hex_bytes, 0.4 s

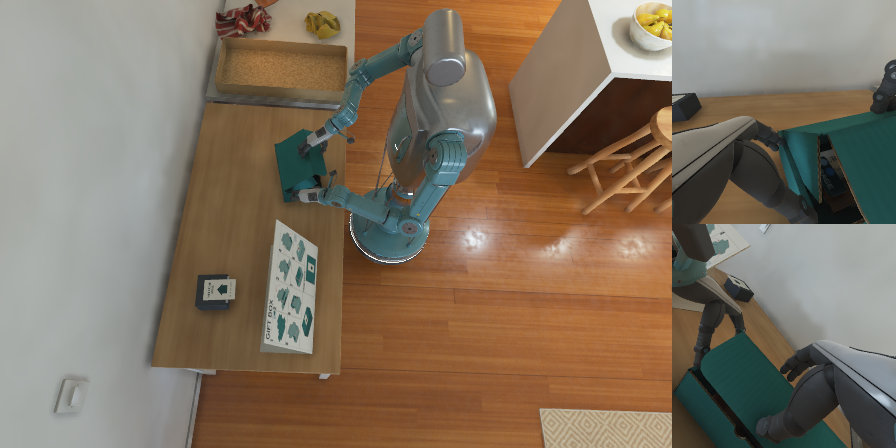R -13 1379 927, -19 98 -7, -91 -20 -35, 68, tips 16 5 124, 21 89 126, 4 87 125. L -36 1456 794, -13 79 60, 96 -3 26, 93, tips 15 8 124, 21 -101 126, 4 -101 125. Base. Camera 1544, 6 91 41, 100 -6 0

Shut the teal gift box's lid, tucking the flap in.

80F80B8C53358047FE7A18028737FF7FA79D8008007D48008008008008008008002EC8008008008088067F1800800800800800800
